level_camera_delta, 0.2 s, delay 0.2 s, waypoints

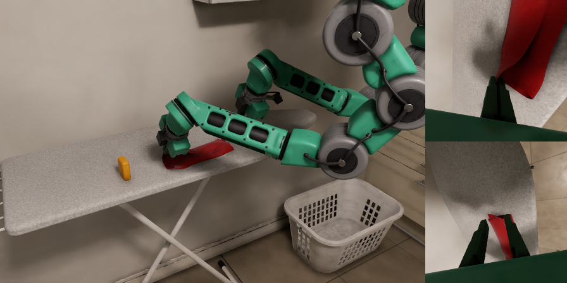R 91 492 1028, -21 90 38, 43 43 -79, 32. L -140 537 944, -30 78 54, 37 62 -69, 2. Base. Camera 1453, 0 47 88, 100 0 0

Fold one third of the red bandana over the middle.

R500500500500499500500 L496489513483500490498 B500500500
